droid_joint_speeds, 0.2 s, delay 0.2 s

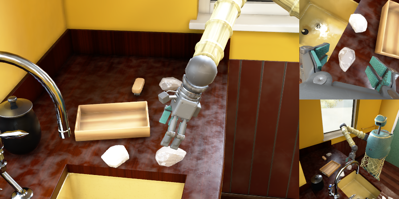R joints 121 27 62 114 86 60 76, 723 15 96, 40 8 -91, 19 -98 0, 107. Torso joints 590. Camera 565 1068 857, 17 -84 -51, -98 -17 -3

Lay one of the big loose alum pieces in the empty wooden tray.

[-0.18, -0.03, -0.03, -0.02, -0.22, -0.04, 0.10, 0.10, 0.001]
